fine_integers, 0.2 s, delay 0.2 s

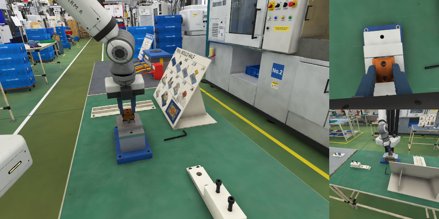R 448 306 135, -9 32 -94, 96 28 0, 28. Base. Camera 598 -315 405, -4 91 -40, 100 2 -4
44756,30579,13469,-17098,-22885,-2939,2782,0,0,0

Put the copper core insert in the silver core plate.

44756,30570,12370,-17096,-22884,-2950,0,1,2,0
